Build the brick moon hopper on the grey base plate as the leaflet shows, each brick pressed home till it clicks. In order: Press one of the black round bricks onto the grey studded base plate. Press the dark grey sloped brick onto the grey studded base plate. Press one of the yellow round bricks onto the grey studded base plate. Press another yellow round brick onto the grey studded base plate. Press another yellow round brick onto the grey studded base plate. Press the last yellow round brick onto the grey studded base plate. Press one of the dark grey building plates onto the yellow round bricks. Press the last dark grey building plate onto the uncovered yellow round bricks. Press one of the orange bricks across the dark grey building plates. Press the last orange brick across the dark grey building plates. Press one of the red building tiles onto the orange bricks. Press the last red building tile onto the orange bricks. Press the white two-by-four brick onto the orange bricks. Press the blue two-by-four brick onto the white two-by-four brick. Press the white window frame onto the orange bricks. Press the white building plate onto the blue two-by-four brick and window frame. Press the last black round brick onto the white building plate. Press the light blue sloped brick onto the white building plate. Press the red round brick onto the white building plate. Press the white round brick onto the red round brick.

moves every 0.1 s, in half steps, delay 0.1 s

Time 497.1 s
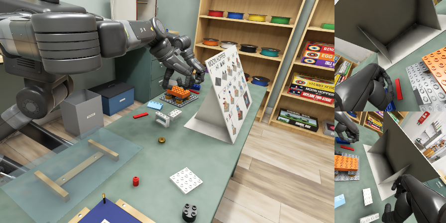C529 R515570413501600499598500518024t517519606i516574608m506543574r490540566l478539559e457520333 L545593494500600500410500544000t517461606i519449608m507456569r490459562l479460556e459539551

hold
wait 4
L496516499
L496530499
L496542499
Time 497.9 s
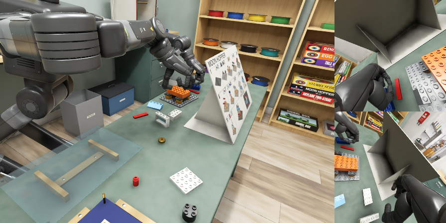C529 R515570413501600499598499518024t517519606i516574608m506543574r490540566l478539559e457520333 L545595494500600500410500544000t517461606i519449608m507456568r490459561l478460555e459539551

L498540498
L496536497
L496528497
L496522497
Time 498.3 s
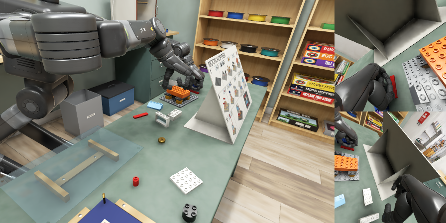C529 R515570413501600499598500518024t517519606i516574608m506543574r490540566l478539559e457520333 L545602494500600500410500544000t517461606i519449608m507456568r490459561l478460555e459543550

L496518497e506506491
L501512494t500499499i500501499
L510512490t500497499i500502500
L523512484t501496499i501503500m500499498r499499498l500500498
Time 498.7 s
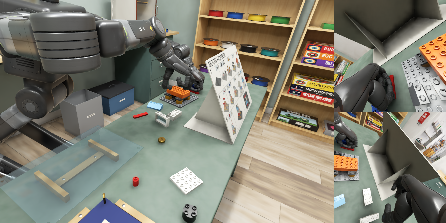C529 R515570413501600499598499518024t517519606i516574608m506543574r490540566l478539559e457520333 L545604494501600499410501544000t517461605i520450606m507456568r490459561l478460555e459543549

L534510480
L530512481m500499498r500499497
L519512485i500502499m500500498l500499499
L507510493
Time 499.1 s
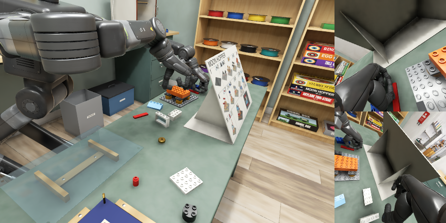C529 R515570413501600499598500518024t517519606i516574608m506543574r490540566l478539559e458520333 L552604491500600499410501544000t518461605i521451607m507455566r490458559l478460553e463544544

L499508496
L496498497l501500499
L495486497i500502499
L495468497t501500500i499498500m500500502r500501501l501501501
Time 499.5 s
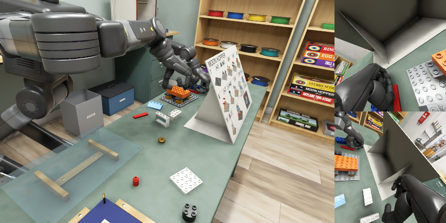C529 R515570413501600499598500518024t517519606i516574608m506543574r490540566l478539559e458520333 L553604490500600500410500544000t517461606i520450607m507456565r490458558l478459552e464544542

L496456497t500507502i498489501m500500506r500501502
L496468497t500510499i498484501r500502506l500502506
Lt499511500i498486500m499499504r500500505l500501503
L496500499t500508500m499500502r500500504
